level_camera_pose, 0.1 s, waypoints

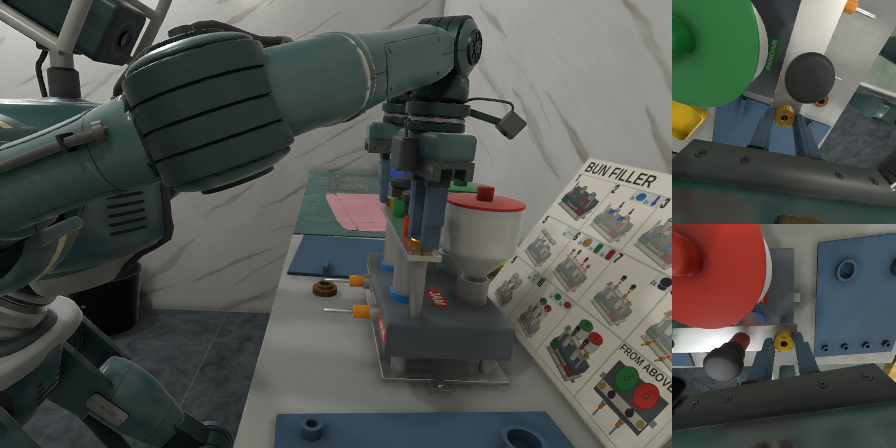R 112 143 507, -1 100 0, 21 0 -98, 28. L 108 143 741, -1 100 2, -100 0 -9, 27. Base. Camera 330, 1 26 97, 100 -5 0
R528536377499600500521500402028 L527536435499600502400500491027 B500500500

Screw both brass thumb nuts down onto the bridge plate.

R528536376500600499479499402019 L526536435499600502406498534020 B499500500
